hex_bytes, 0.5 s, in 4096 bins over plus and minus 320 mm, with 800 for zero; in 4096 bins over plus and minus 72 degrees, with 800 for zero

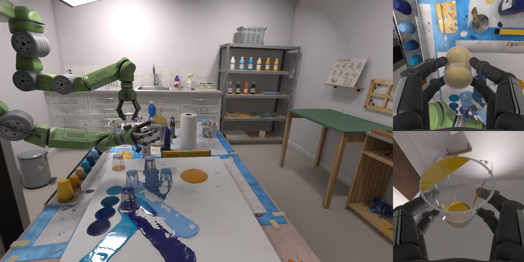R -153 276 848, 95 -28 -12, 5 -24 97, 58, tips 19 -38 146, 18 36 146, -18 36 146, -18 -38 146. L -348 289 1099, 0 100 0, 99 0 14, 34, tips 19 25 146, 18 -26 147, -18 -24 146, -18 22 146. Base. Camera 559, 1 31 95, 100 -3 0

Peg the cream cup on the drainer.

73A78F7746FC707699A8C8008008008008008008008008008008008005766A48DE800800800D8B8027FC7FE8008087FF8008027FE8067FD803800800800
